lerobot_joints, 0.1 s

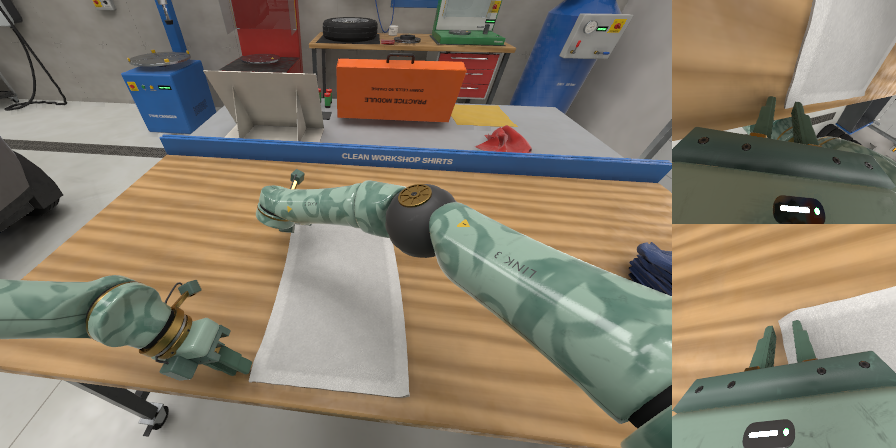R joints 89 -5 -113 42 -144 63 72, 719 -45 858, 66 -16 -73, -30 -95 -6, 25. L joints 110 38 -136 116 -70 31 17, 369 103 847, -18 -52 -84, -31 -78 55, 24. Torso joints 300. Base. Head -14 43. Camera 162 -19 1341, 71 -18 -68, -25 -97 0
{"right_j1.pos": 88.7, "right_j2.pos": -4.9, "right_j3.pos": -112.8, "right_j4.pos": 41.8, "right_j5.pos": -144.1, "right_j6.pos": 63.5, "right_j7.pos": 72.4, "right_grip.pos": 22, "left_j1.pos": 109.6, "left_j2.pos": 38.4, "left_j3.pos": -136.2, "left_j4.pos": 115.9, "left_j5.pos": -69.7, "left_j6.pos": 31.4, "left_j7.pos": 17.4, "left_grip.pos": 22, "t1.pos": 300.2, "forward.pos": 0.0, "left.pos": 0.0, "turn_left.pos": 0.0, "pan.pos": -14.3, "tilt.pos": 42.9}

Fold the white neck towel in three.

{"right_j1.pos": 95.5, "right_j2.pos": 1.8, "right_j3.pos": -113.0, "right_j4.pos": 56.8, "right_j5.pos": -141.3, "right_j6.pos": 68.8, "right_j7.pos": 68.2, "right_grip.pos": 27, "left_j1.pos": 114.8, "left_j2.pos": 37.8, "left_j3.pos": -134.0, "left_j4.pos": 119.1, "left_j5.pos": -80.2, "left_j6.pos": 39.2, "left_j7.pos": 22.9, "left_grip.pos": 27, "t1.pos": 302.8, "forward.pos": 0.1, "left.pos": 0.2, "turn_left.pos": 0.0, "pan.pos": -14.3, "tilt.pos": 42.8}
